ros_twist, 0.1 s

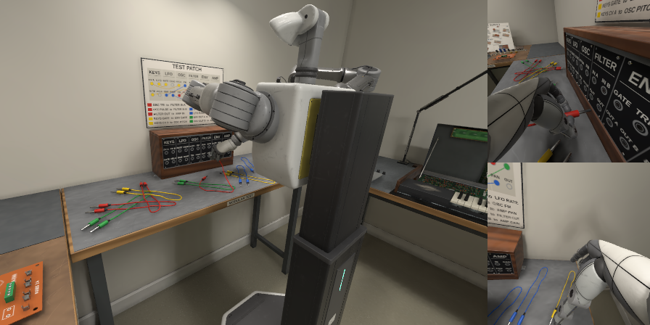R 504 -380 335, 12 23 -97, 88 -47 0, 73, tips 9 -10 133, 17 112 134, 7 47 80, -11 43 72. L 597 -57 81, 52 0 -85, -1 -100 0, 0, tips 18 -40 121, 19 -62 123, 7 -49 68, -11 -47 60. Base. Camera -349 582 451, 71 -63 -32, -65 -76 6

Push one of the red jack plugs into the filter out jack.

right_twist: {linear: {x: 0.000, y: 0.000, z: 0.000}, angular: {x: 0.00, y: 0.00, z: 0.00}}
right_gripper: {position: 0.074}
right_thumb: {thumb_x: 0.000, thumb_y: 0.000, thumb_z: 0.000}
right_index: {index_x: 0.000, index_y: 0.000, index_z: 0.000}
right_middle: {middle_x: 0.000, middle_y: 0.000, middle_z: 0.000}
right_ring: {ring_x: 0.000, ring_y: 0.000, ring_z: 0.000}
left_twist: {linear: {x: 0.030, y: -0.004, z: -0.008}, angular: {x: 0.00, y: -0.17, z: 0.09}}
left_gripper: {position: 0.000}
left_thumb: {thumb_x: 0.000, thumb_y: 0.000, thumb_z: 0.000}
left_index: {index_x: 0.000, index_y: 0.000, index_z: 0.000}
left_middle: {middle_x: 0.000, middle_y: 0.000, middle_z: 0.000}
left_ring: {ring_x: 0.000, ring_y: 0.000, ring_z: 0.000}
cmd_vel: {linear: {x: 0.000, y: 0.000}, angular: {z: 0.00}}
